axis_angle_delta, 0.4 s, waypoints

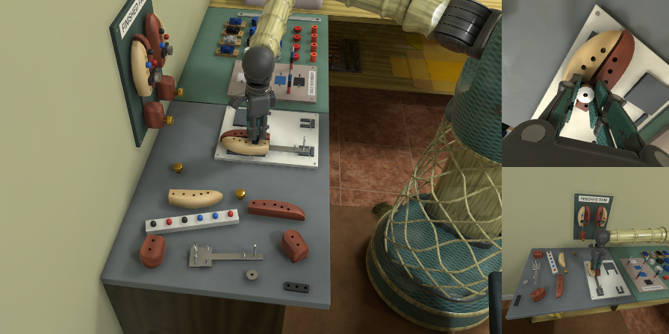R 575 -550 80, 0 0 -100, -62 -78 0, 24. Base. Camera 1351 99 953, -53 -46 -71, -66 75 2

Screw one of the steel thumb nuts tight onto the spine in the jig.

position: 0.1 0.0 -0.1; rotation: 0.00 0.00 -1.00 47.1; gripper: 0.0
base: 0.0 0.0 0.0
